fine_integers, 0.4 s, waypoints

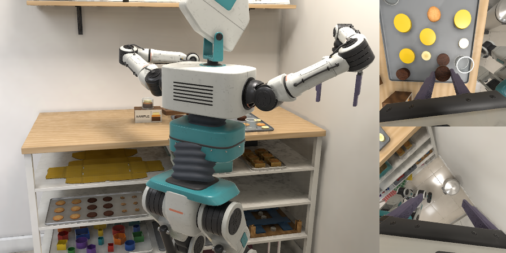R 340 -399 234, 0 0 -100, 0 -100 0, 128. L 374 287 84, 0 0 -100, -56 -83 0, 48. Base. Camera -1274 -777 560, 81 53 -27, 55 -84 1
33953,-39934,23394,31408,-9,1,12800,37447,28697,8390,-30013,9214,-19,4764,0,0,0

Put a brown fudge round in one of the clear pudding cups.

33952,-40007,23492,31416,-5,3,12800,35646,24882,8790,-30095,9242,23,4422,-50,1,0
